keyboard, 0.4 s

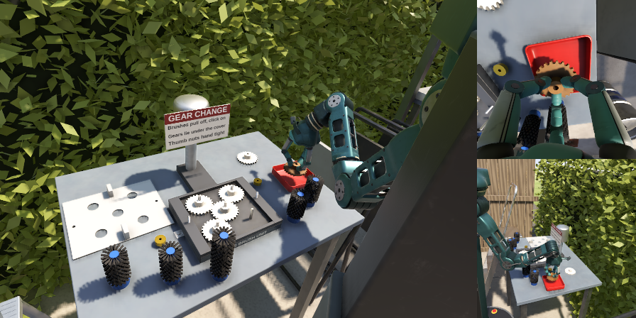R 255 549 792, -2 100 0, 98 2 -22, 19, tips 0 -19 151, 14 8 151, -15 9 151. Base. Camera 624, 6 57 82, 100 -10 0

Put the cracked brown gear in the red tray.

> d3 f4 w4 x15 index 1 0 0 middle -1 0 0
